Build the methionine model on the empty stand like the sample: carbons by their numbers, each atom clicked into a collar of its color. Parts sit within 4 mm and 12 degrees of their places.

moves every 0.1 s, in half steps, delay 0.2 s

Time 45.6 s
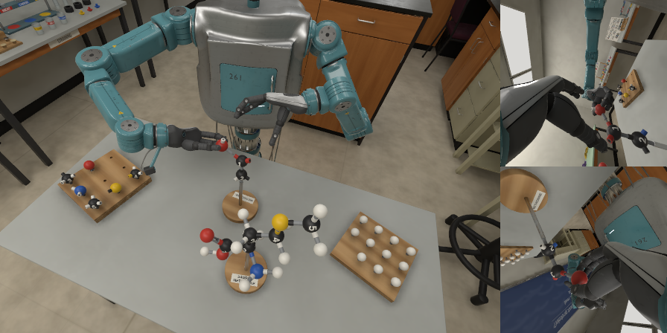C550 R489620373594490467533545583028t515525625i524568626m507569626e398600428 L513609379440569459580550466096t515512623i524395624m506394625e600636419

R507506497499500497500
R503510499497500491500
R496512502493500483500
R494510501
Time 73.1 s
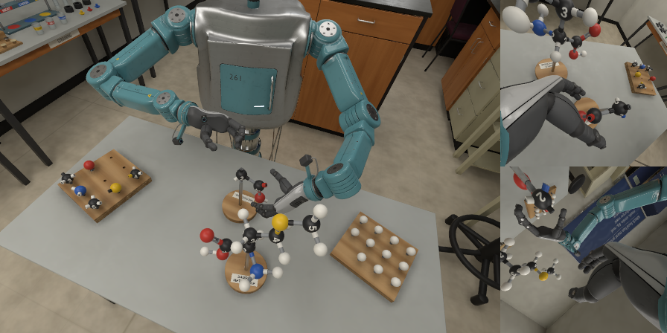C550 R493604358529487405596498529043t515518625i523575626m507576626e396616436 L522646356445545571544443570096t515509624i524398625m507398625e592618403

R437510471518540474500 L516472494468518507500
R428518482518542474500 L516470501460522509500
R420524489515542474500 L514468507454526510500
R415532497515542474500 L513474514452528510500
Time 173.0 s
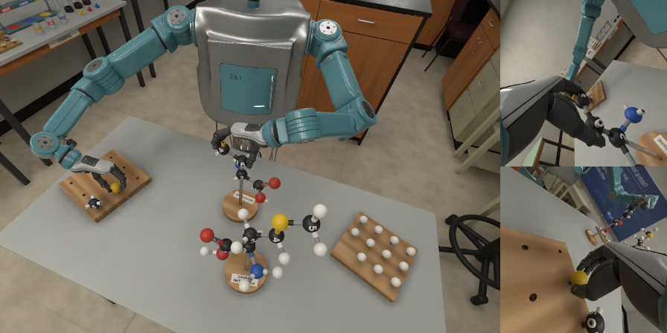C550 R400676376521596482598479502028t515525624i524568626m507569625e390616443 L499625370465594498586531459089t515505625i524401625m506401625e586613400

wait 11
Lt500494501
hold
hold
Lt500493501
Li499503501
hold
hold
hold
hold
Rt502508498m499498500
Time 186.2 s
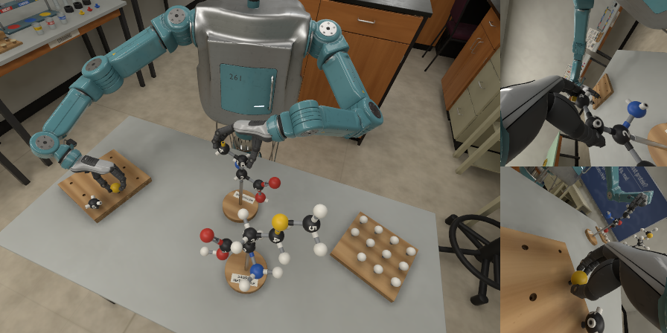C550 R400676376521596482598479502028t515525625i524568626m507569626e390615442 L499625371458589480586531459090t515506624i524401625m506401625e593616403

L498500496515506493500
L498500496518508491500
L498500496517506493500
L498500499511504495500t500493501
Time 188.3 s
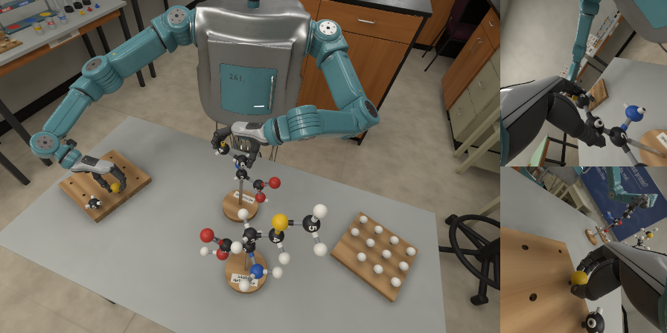C550 R400676376521596482598479502028t515525625i524568626m507569626e390615442 L499625371463593493586531459090t515506624i524401626m506401625e588614400

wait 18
Lm500503500
L500500500497500501500
L502502501491496503500
L502502504484494509500
L502502504482494509500
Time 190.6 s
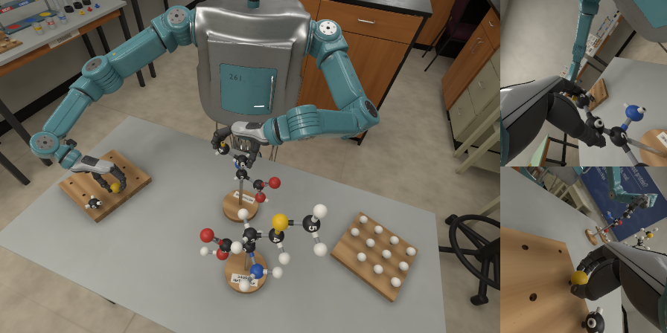C550 R400676376521596482598479502028t515525625i524568626m507569626e390615442 L499625371463592492586531459089t516506624i524401626m506402625e588614400

L501502503485494507500
L499500502492496504500m500503501
L500500500500500500500
L499500497508504496500
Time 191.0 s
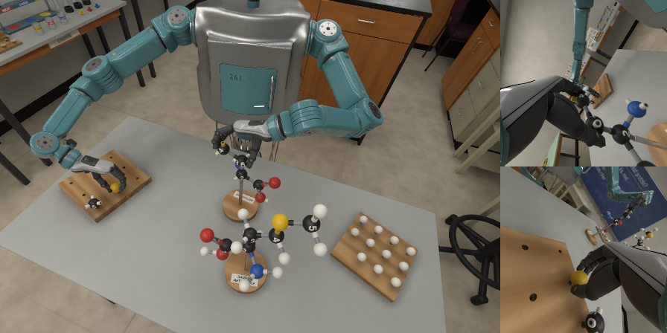C550 R400676376521596482598479502028t515525625i524568626m507569626e390615442 L499625371459589480586531460089t515506624i524401626m506401625e593616403

L499500497515506493500
L498500496518508491500
L498500496517506493500
L498500499
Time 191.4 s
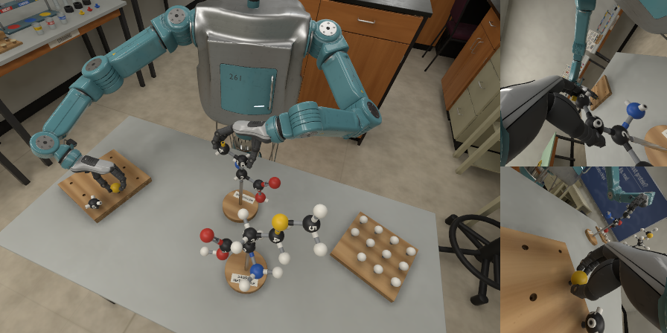C550 R400676376521596482598479502028t515525625i524568626m507569626e390615442 L499625371461591487586531459089t515505624i524401626m506401626e591615402

hold
hold
L500500500
hold
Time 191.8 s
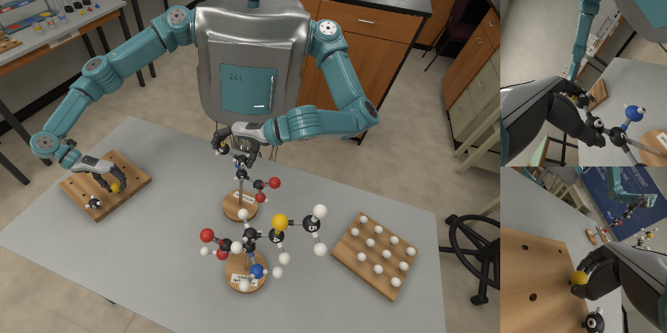C550 R400676376521596482598479502028t515525625i524568626m507569626e390615442 L499625371463593493586531460089t515506624i524401626m506401626e588614400

Lm501503500
Li499503501
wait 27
Rt501509498i499496499m499496499
Lt500493501
hold
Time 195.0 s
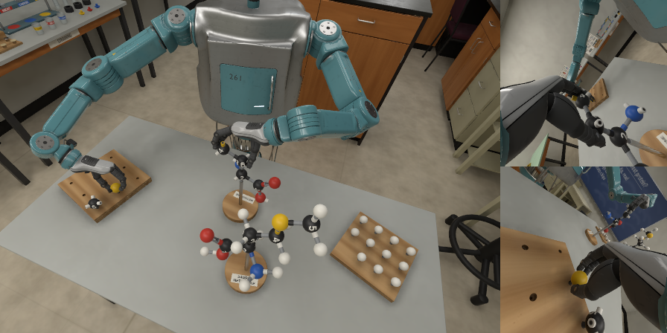C550 R400676376521596482598479502028t515525625i524568626m507569626e390615442 L499625371463593493586531460089t515506624i524401626m506401626e588614400

hold
hold
hold
L502500501492498504500
L501500503483494507500
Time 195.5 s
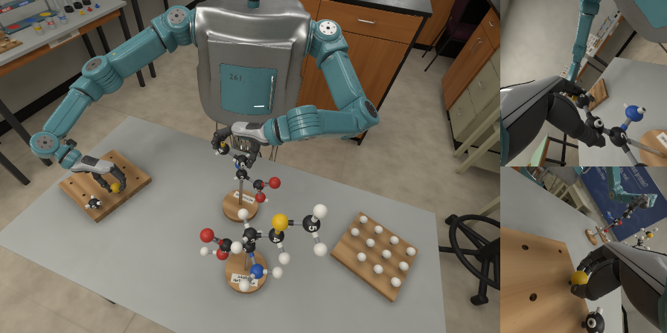C550 R400676376521596482598479502028t515526625i524568626m506569626e390615442 L499625371463593493586531460089t515505624i524401626m506401626e588614400

L502502504480492508500
L502502504482492509500
L501500503488496506500
hold
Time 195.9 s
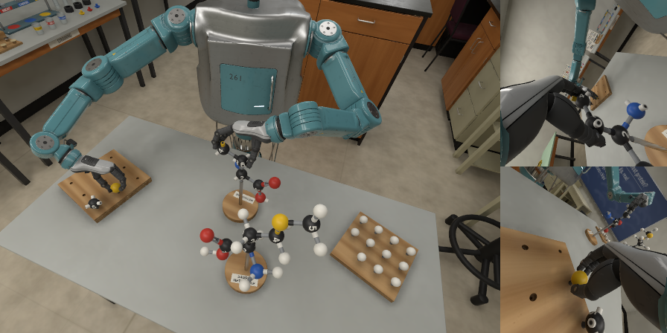C550 R400676376521596482598479502028t515526625i524568626m506569626e390615442 L499625371460590483586531460089t515505624i524401626m506401626e592616402

L498500499507502497500t501494501
L498500496515506493500
L498498496518508491500
L499498497517506493500
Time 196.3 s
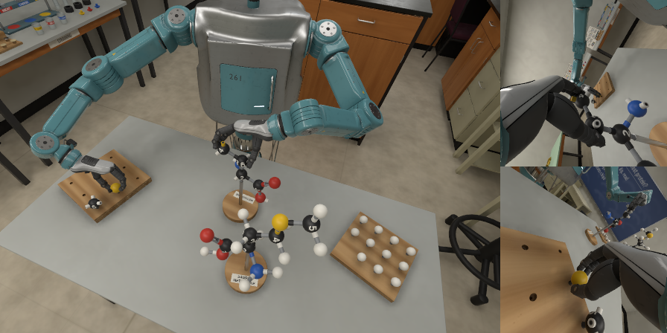C550 R400676376521596482598479502028t515526625i524568626m506569626e390615442 L499626371458589479586531460089t515505624i524401626m506401626e593617403

L499500497511504495500
L500500500
hold
hold
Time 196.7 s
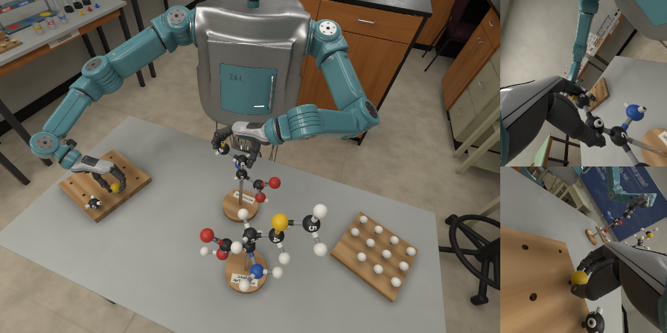C550 R400676376521596482598479502028t515526625i524568626m506569626e390615442 L499625371462592491586531459089t515505624i524401626m506401626e589614401

Li499503500
Rt500508498i500495499
hold
hold
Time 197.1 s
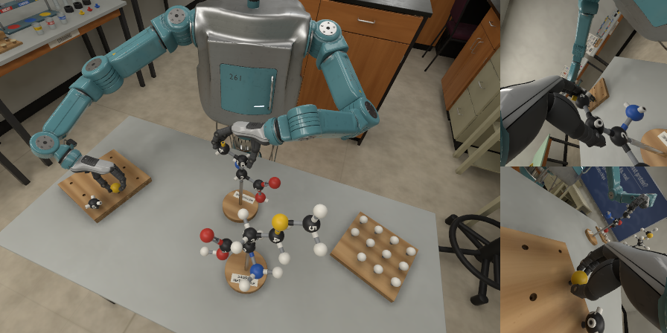C550 R400676376521596482598479502028t515526625i524568626m506569626e390615442 L499625371462592491586531459089t516505624i524401626m506401626e589614401

hold
hold
hold
hold
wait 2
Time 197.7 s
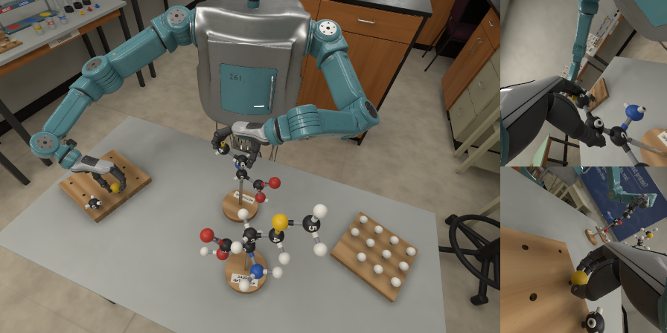C550 R400676376521596482598479502028t515525624i524568626m506569626e390615442 L499625371462592491586531459089t516505624i524401626m506401626e589614401

hold
Lt500493502
hold
hold
Lt500493501
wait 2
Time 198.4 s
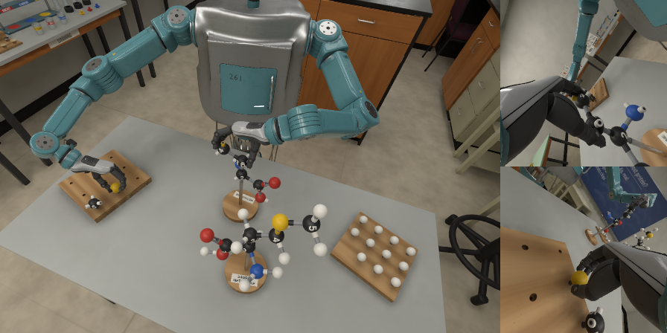C550 R400676376521596482598479502028t515525624i524568626m506569626e390615442 L499625371463592491586531459089t515505625i524401626m506401626e589614401

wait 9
Lt499493501
hold
Lm500503500
Li500503501
hold
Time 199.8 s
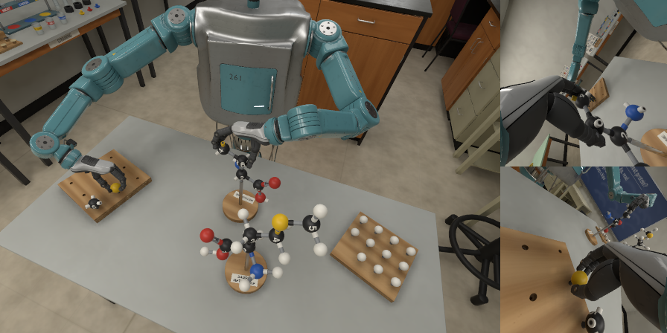C550 R400676376521596482598479502028t515525624i524568626m506569626e390615442 L499625371462592491586531459089t515505624i524401626m506401625e589614401

hold
Lt500494501
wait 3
L499500502492496504500
L501502503483494507500
L501502506480492508500i499503501
L502500504480492508500
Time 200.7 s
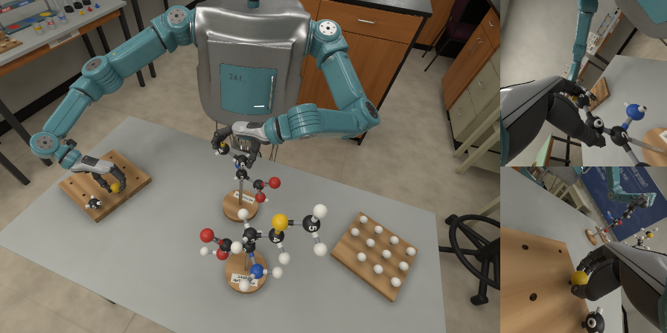C550 R400676376521596482598479502028t515525624i524568626m506569626e390615442 L499625371461591487586531460089t515505624i524401626m506401625e590615401

L501500503488496506500
hold
L498500499507504497500
L499500497515506493500
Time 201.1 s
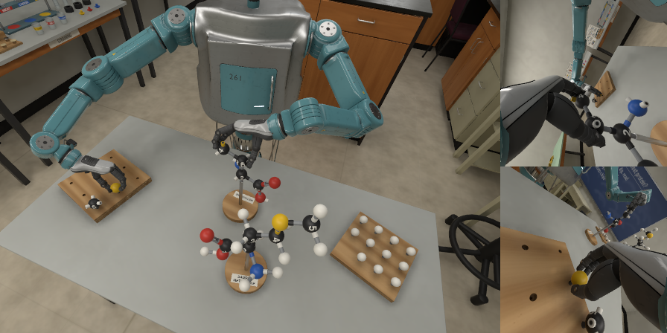C550 R400676376521596482598479502028t515525624i524568626m506569626e390615442 L499625371457587476586531460089t515505624i524401626m506401625e594618404

L498498496518506491500
L499498497517506493500
L499500497511504495500t500493501
L500500500504502498500m501503500
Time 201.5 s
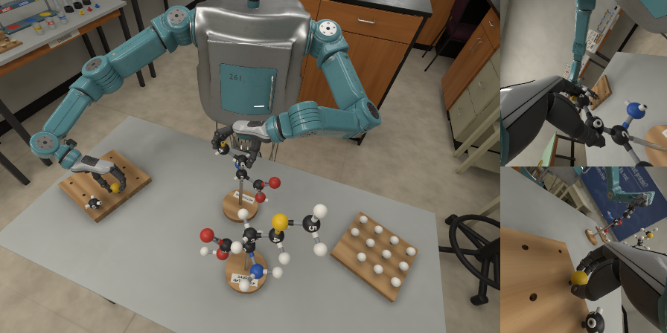C550 R400676376521596482598479502028t515525624i524568626m506569626e390615442 L499625371461591486586531460089t515505624i524401626m506401625e591616402

L500500500e502492497
hold
hold
hold
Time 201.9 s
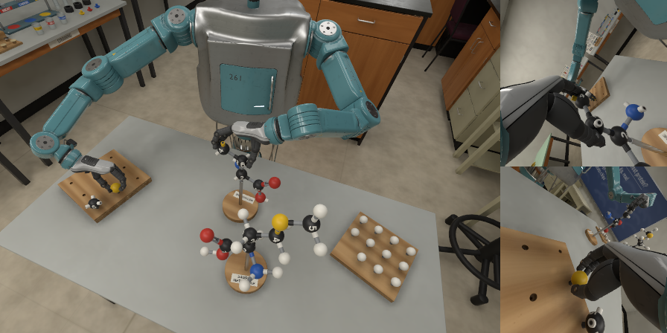C550 R400676376521596482598479502028t515525624i524568626m506569626e390615443 L499626371462592490586531459089t515505624i524401626m506401625e590614401

hold
hold
hold
hold
hold
hold
Lt501493501
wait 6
Lt500493501
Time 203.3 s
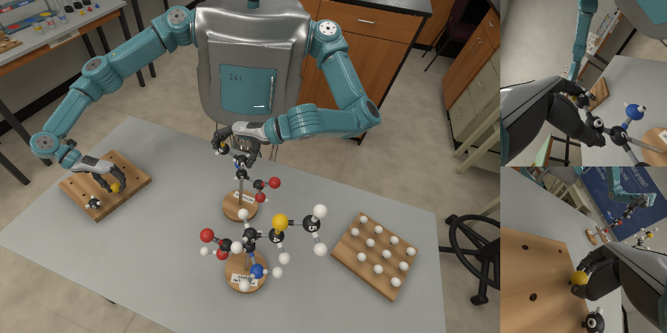C550 R400676376521596482598479502028t515525624i524568626m506569626e390615443 L499626371462592490586531459089t515505624i524401626m506401625e590614401

hold
hold
hold
hold
hold
hold
Li499503500
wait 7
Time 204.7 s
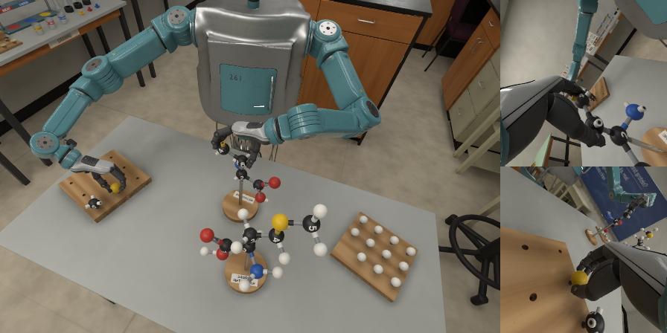C550 R400676376521596482598479502028t515525624i524568626m506569626e390615443 L499626371462592490586531459089t515505624i524401626m506401625e590614401

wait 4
Lt500490502i499505501m501505500
Rt501508498i498495498m501496498 Lt500476502i499511502m500511500
Lt501461500i498519502m500519499
Lt501457499i498521502m500521499
Lt502457497i498521501
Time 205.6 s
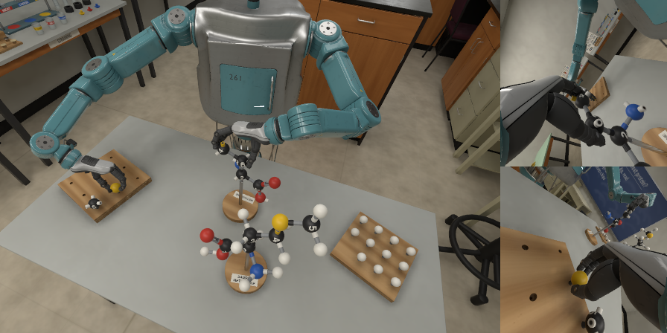C550 R400676376521596482598479502028t515525624i524568625m507568625e390615443 L499626371462592490586531459087t515504625i524402626m506402625e590614401

Lt502457497m501521498
hold
hold
hold
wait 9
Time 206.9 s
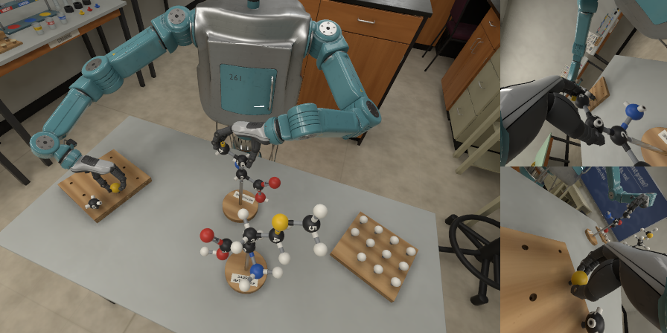C550 R400676376521596482598479502028t515525624i523568625m507568625e390615443 L499626371462592490586531459086t515503625i525403626m506403625e590614401

Ri500496500m500497499
Li497521501
hold
hold
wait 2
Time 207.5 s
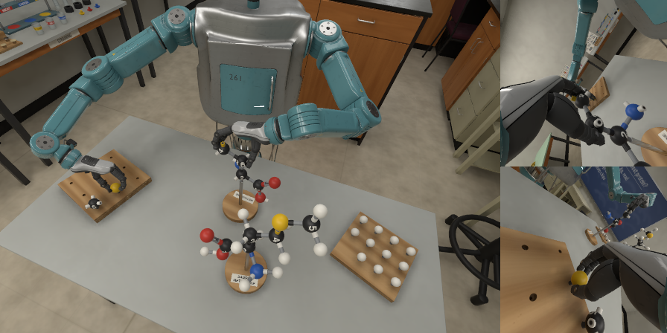C550 R400676376521596482598479502028t515525624i524568626m507569625e390615443 L499626371462592490586531459086t515503625i524403626m506403625e590614401

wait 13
Li497521501
hold
hold
hold
Lt502450495i496525501m501524498
Lt503449494i496526501m501525497
Lt503448494
hold
hold
hold
hold
hold
hold
hold
hold
hold
hold
hold
Lt502449494
hold
hold
hold
hold
hold
hold
Lm502525497
hold
hold
hold
hold
hold
hold
hold
hold
Lt503449494
hold
hold
Rt502508499i499495499m499497500
hold
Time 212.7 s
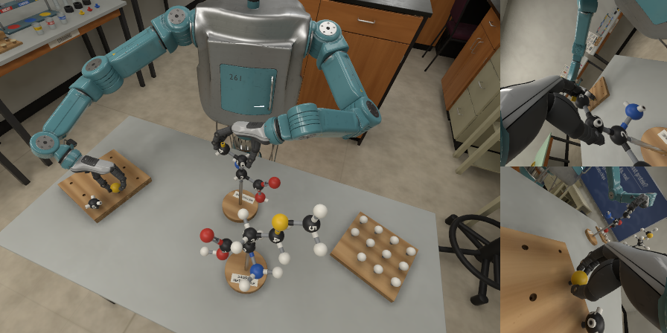C550 R400676376521596482598479502028t515525624i524568626m507569625e390615443 L499626371463592490586530459085t515503625i524404626m506403625e590614401

hold
hold
hold
Lt501471500i498514501m501514499
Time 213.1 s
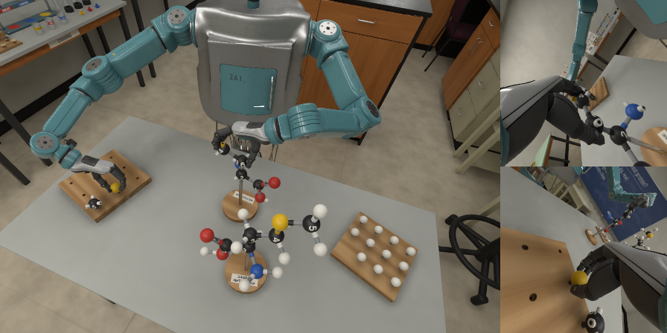C550 R400676376521596482598479502028t516525625i524568626m506569626e390615443 L499626371463592490586530459085t515503625i524404626m506403625e590614401

Lt500497500i500501500m500501500
Lt500501500i500499500m500499500
Lt500501500i500498500m500498500
Lt500501500i500498500m500498500
Lt500501500i499498500m500498500
Rt500508498m500497499 Lt500505499i499495499m500493500
Lt500505499
Li500496499
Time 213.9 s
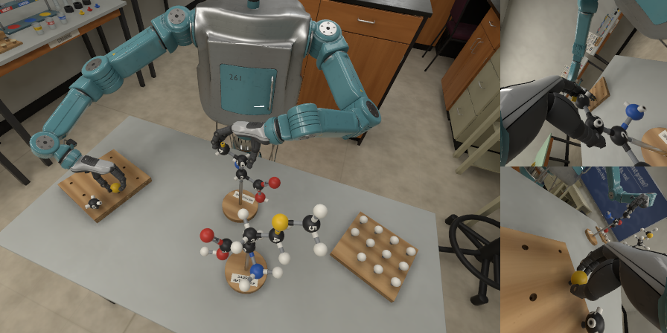C550 R400676376521596482598479502028t516525625i524568626m506569626e390615443 L499625371462592490586531459092t515507624i524400626m506400625e590614401

hold
hold
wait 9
Rt499508499
hold
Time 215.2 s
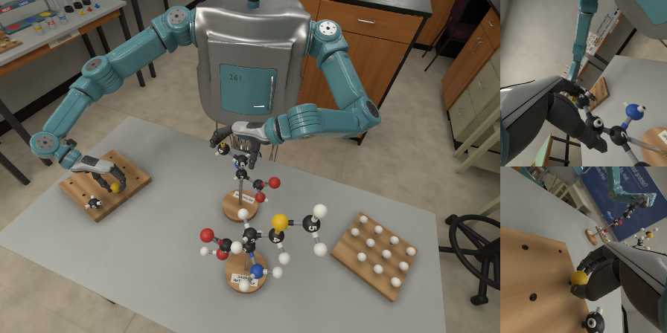C550 R400676376521596482598479502028t515525624i524568626m506569626e390615443 L499625371462592490586531459096t515512623i524395624m506394625e590614401

hold
hold
hold
hold
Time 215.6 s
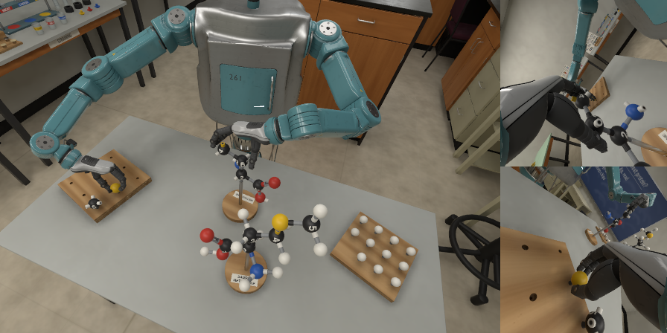C550 R400676376521596482598479502028t514525625i524568626m506569626e390615443 L499625371462592490586531459096t515512623i524395624m506394625e590614401

hold
hold
hold
hold
Rt502509498
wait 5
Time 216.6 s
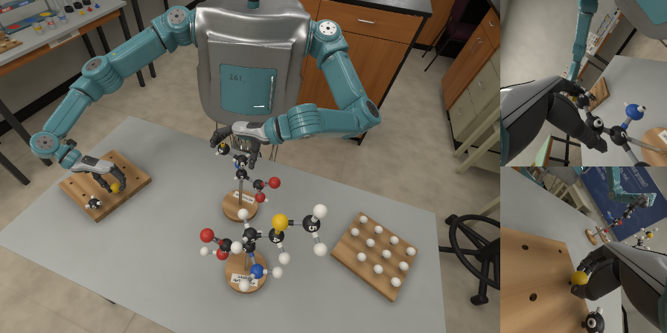C550 R400676376521596482598479502028t514525625i524568626m506569626e390615443 L499625371462592490586531459096t515512623i524395624m506394625e590614401

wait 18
Rt500508498
hold
hold
hold
hold
hold
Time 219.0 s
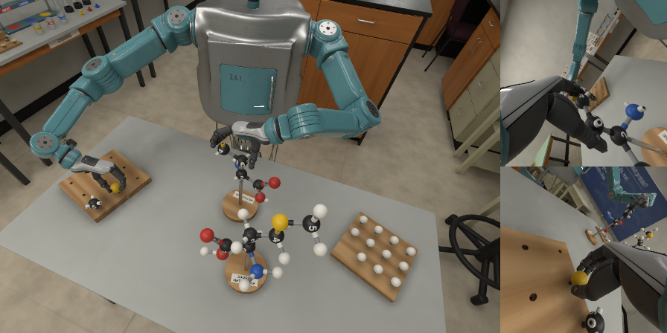C550 R400676376521596482598479502028t514525624i524568626m506569626e390615443 L499625371462592490586531459096t515512623i524395624m506394625e590614401

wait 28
Rt502508498
hold
hold
hold
hold
hold
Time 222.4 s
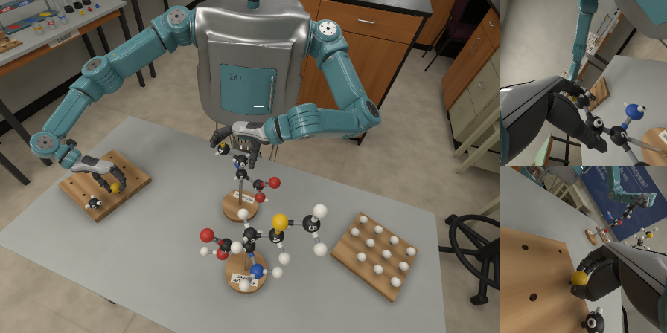C550 R400676376521596482598479502028t515525624i524568626m506569625e390615443 L499625371462592490586531459096t515512623i524395624m506394625e590614401

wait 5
Rt500505499i500497499m500498499
Rt500501500i500499500m500499500
Rt500499500i500501500m500501500
Rt500499500i500502500m500502500
Rt500498500i500503500m500503500
Rt500497500i500503500m500503500
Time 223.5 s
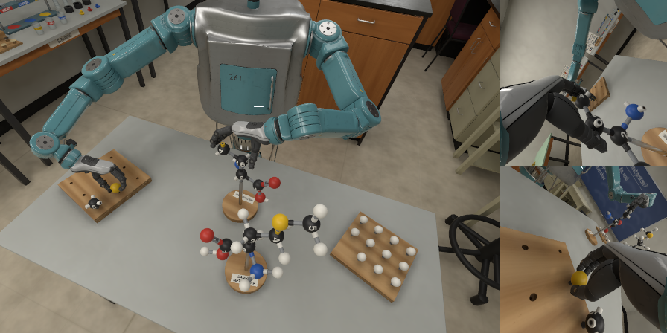C550 R400676376521596482598479502030t515524624i524568626m506569626e390615443 L499625371462592490586531459096t515512623i524395624m506394625e590614401

Rt500494500i500507500m500506500
Rt500496500i500505500m500504500
hold
hold
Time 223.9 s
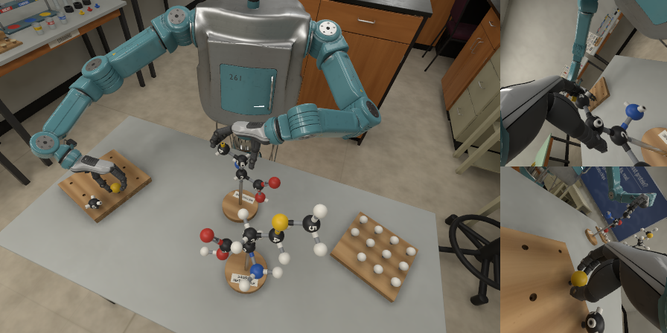C550 R400676376521596482598479502037t515521624i524573626m506573626e390615443 L499625371462592490586531459096t515512623i524395624m506394625e590614401

Rt501499500 L502496501
L504490501
L506486502
L506484502
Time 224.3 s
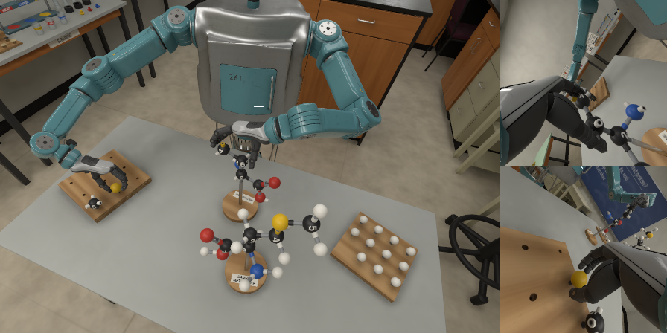C550 R400676376521596482598479502043t515518624i524576626m506576626e390615443 L499625371462592490586531459096t515512623i524395624m506394625e590614401

L508484503
L509484501
R499494502 L509482501
R498482503 L506480502
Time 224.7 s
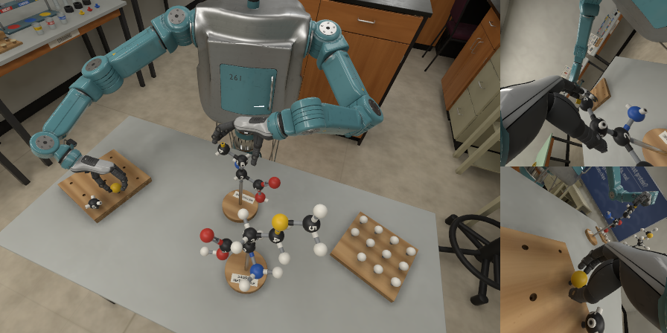C550 R400676376521596482598479502043t515518624i524576626m506576626e390615443 L500622371462592490586531459096t515512623i524395624m506394625e591613401

R495472504 L508480503
R494470505 L508480503
R493466507 L508480503
R489456509 L508482503
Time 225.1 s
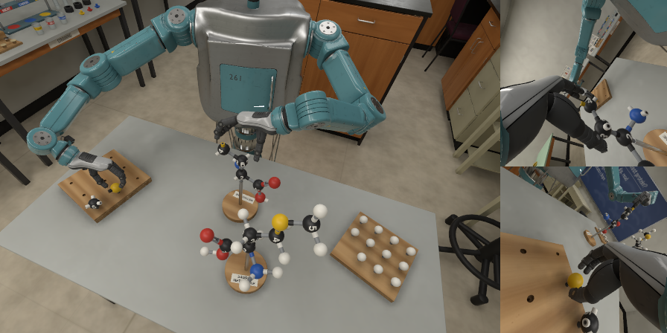C550 R399672376521596482598479502043t515518624i524576626m506576626e388613444 L502618372462592490586531459096t515512623i524395624m506394625e592611400

R490458508 L506486502
R495476504 L504492501
hold
hold
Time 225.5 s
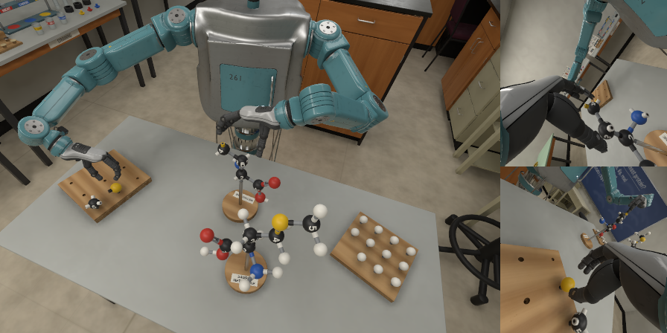C550 R397664378520596482598480502043t515518624i524576626m506576626e385610447 L503614372462592490586531459096t515512623i524395624m506394625e593609400

hold
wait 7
R506500502492504509500 L500500500505496503500t500492501i500507501m501504500
R513500502485506519500 L500500500508494506500t500486501i500513501m501510500
R519500504476510527500 L500500500512492508500t500485501i500514501m500512500
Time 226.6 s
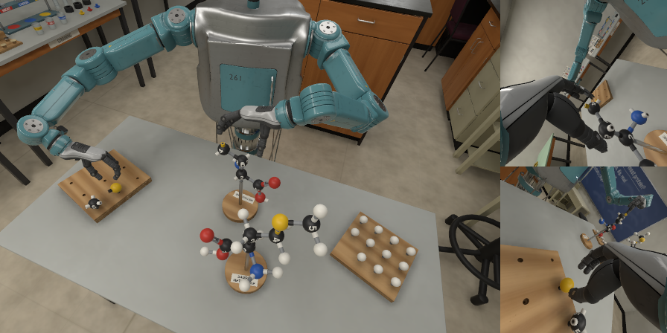C550 R397664378521596482598479502043t515518624i524576626m506576626e385610447 L504614372462592490586531459096t515512623i524395624m506394625e593609400

R526502498472514534500 L501502498513490509500t500487500i500512500m500512500
R526504491467514540500 L504504498513490509500t500488500i500511500m500512500
R524502480466514542500 L504504498515488510500t500487500i500511500m500512500
R517498465464514541500 L505504496518488513500t500494500i500510500m500512500
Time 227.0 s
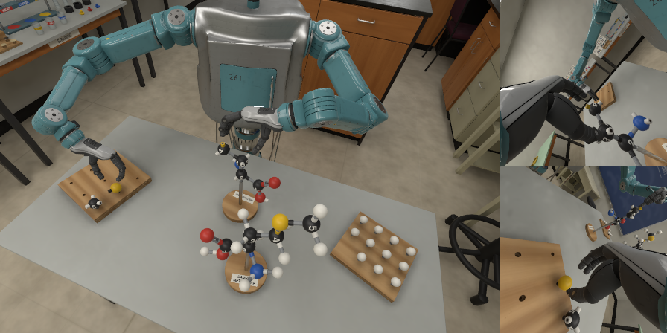C550 R400664377501594467600498497043t515518624i524576626m506576626e379606460 L503614372458591495586538467073t515496624i524410626m506406625e594611401

R511494452462512541500 L506504495520486514500t500496500i500505500m500510500
R508488440460508540500 L509506494521484512500t500497500i500504500m500505500
R511482432458502539500 L509506494521484512500m500503500
R518474425457496538500 L509504494521486512500t500497500i500503500m500502500
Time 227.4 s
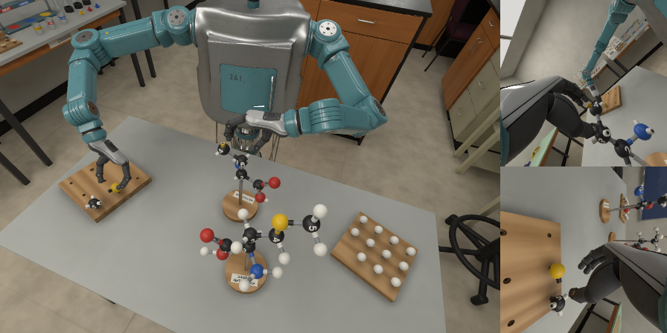C550 R402664370469579446595526484043t515518624i524576626m506576626e377604464 L504615371451587501585549480049t515485624i524422626m506421625e597616404

R529466423454492534500 L513506492521486512500t501487498i500508499m500508498
R546460427452486530500 L516508491521484512500t500499500i500500499m500501500
R560458437451478525500 L516508491521484512500i500498500
R575456452452474520500 L516510491521484512500m500496501
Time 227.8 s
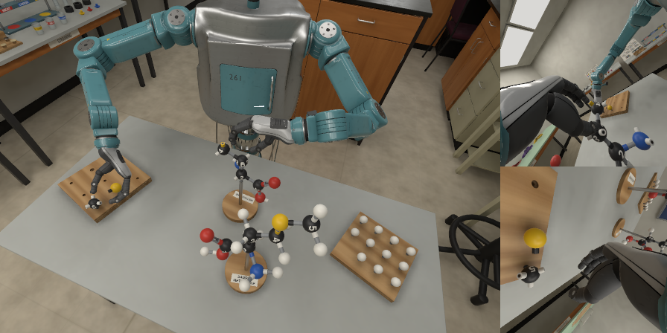C550 R406657354453548426586544474043t515518624i524576626m506576626e380608458 L506616370443582509582557497039t515480624i524426625m506426625e600620407

R586456464454470517500 L517510490521486512500t500503500e520514521
R599460481455466513500 L517512490521486512500
R606464498457462509500 L517514490521486512500
R611470519461458507500 L514514490519486511500
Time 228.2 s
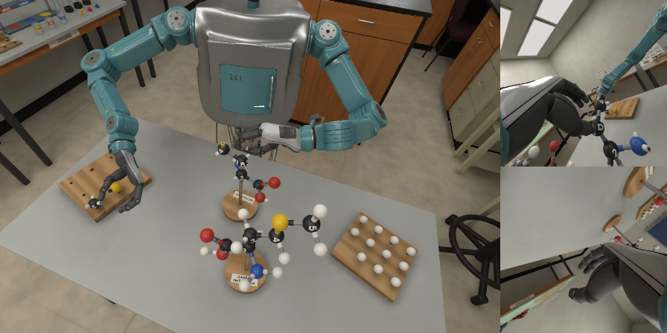C550 R421647343463513408584548474043t515518624i524576626m506576626e385616454 L509617369435575514576563516042t515482624i524425625m506424625e604624411

R612472531462456505500 L513512492518486510500
R612480549466452503500 L511512495516488509500
R609486564469450503500 L508512496513490509500
R601490575473448501500 L503512495512492508500
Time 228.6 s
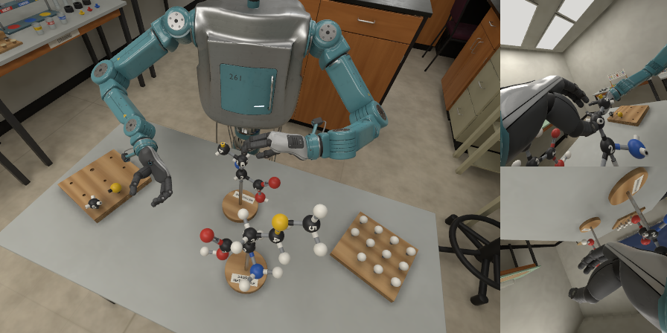C550 R445639345492484402588546485043t515518624i524576626m506576626e389626455 L512620367428567517568566532043t515482624i524425625m506424625e607627416

R594494582476448500500 L502512497511492505500
R582496586481446496500 L498510499509492504500
R570494585485444494500 L494512501508494503500
R552492575488446492500 L489512502505496503500
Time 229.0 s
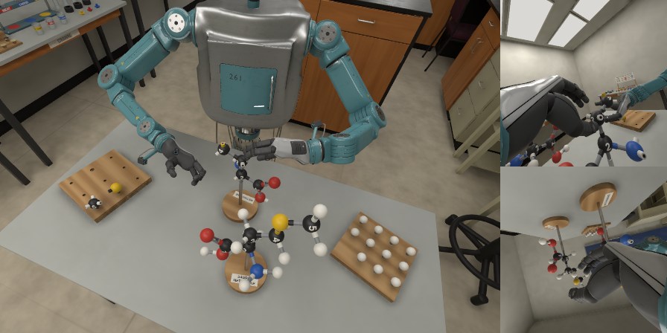C550 R468636360527465410588546509043t515518624i524576626m506576626e391630458 L513622366423561518562566543043t515482624i524425625m506424625e608630419

R539488559494450491500 L486512503
R527482535497458491500
R520478516498466492500
R519478501500474493500 L500500500
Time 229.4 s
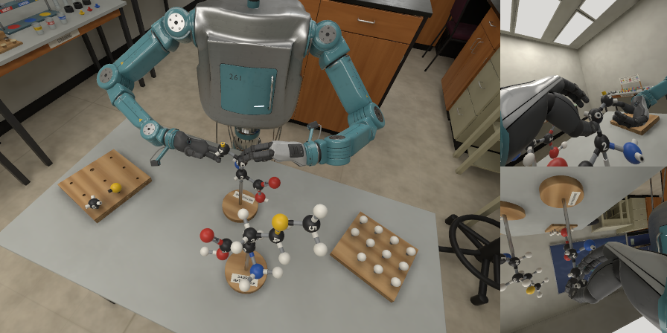C550 R482633377555456430582543538043t515518624i524576626m506576626e390629456 L511624366421559518559565547043t515482624i524425625m506424625e607632420

R517478493502482494500
R510486492
R503494495
hold
